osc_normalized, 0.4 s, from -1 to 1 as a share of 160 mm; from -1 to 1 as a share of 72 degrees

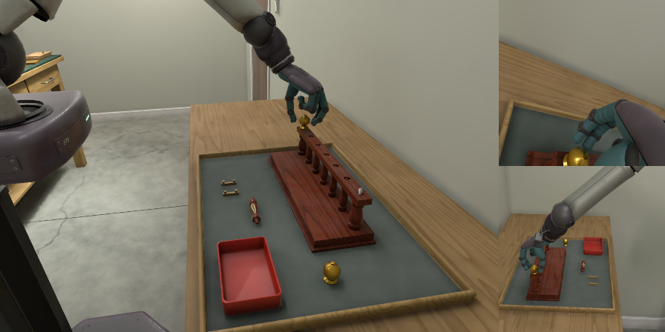R 642 152 989, -1 -1 -100, 91 -42 -1, 36, tips 15 21 124, 24 72 125, 7 72 125, -10 41 63, -22 39 58. Base. Camera 393 -567 1265, 13 87 -48, 99 -16 -2

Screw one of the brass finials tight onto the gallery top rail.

[-0.011, -0.004, -0.007, 0.000, 0.004, 0.455, 0.24, 0.000, 0.000, 0.000, 0.000, 0.000, 0.000, 0.000, 0.000, 0.000, 0.000, 0.000, 0.019, 0.000, 0.000, 0.000, 0.000, 0.000, 0.000]
